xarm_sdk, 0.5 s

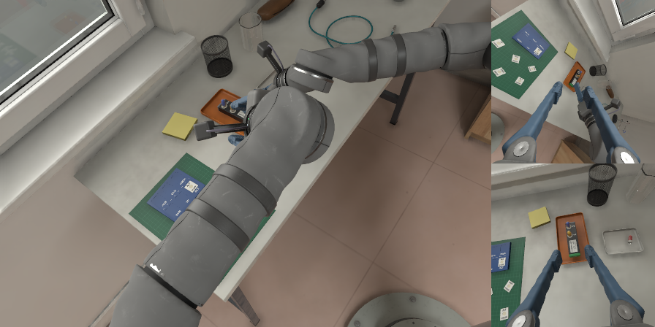R 741 118 104, 60 23 -77, 36 -93 1, 50. L 587 235 275, 70 -1 -71, 59 -55 59, 46. Camera 195 387 807, 50 -18 -85, -52 -84 -12
right.set_servo_cartesian([740.7, 117.5, 103.9, 179.5, -40.0, 21.3])
right.set_gripper_position(341)
left.set_servo_cartesian([586.6, 234.9, 274.9, 140.4, -22.4, 64.4])
left.set_gripper_position(317)

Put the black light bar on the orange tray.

right.set_servo_cartesian([712.4, 102.7, 143.0, 179.7, -39.6, 21.3])
right.set_gripper_position(345)
left.set_servo_cartesian([586.5, 234.9, 274.9, 140.4, -22.4, 64.5])
